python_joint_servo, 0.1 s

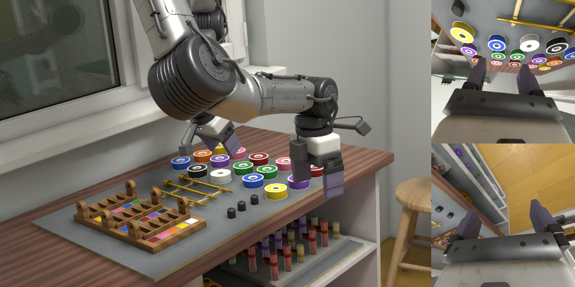R joints 23 29 -74 95 31 -76 26, 329 -118 147, 0 0 -100, 64 -77 1, 94. L joints -7 28 -82 105 -21 -101 -40, 82 147 135, 26 43 -87, -83 55 2, 60. Torso joints 697. Camera 453 -1286 628, -25 92 -31, 97 23 -10
right.servo_j([0.410, 0.510, -1.290, 1.663, 0.545, -1.327, 0.448])
right.gripper.move(0.094)
left.servo_j([-0.114, 0.483, -1.433, 1.831, -0.365, -1.756, -0.693])
left.gripper.move(0.060)
torso.move(0.697)

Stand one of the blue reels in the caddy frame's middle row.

left.servo_j([-0.087, 0.458, -1.430, 1.715, -0.446, -1.804, -0.667])
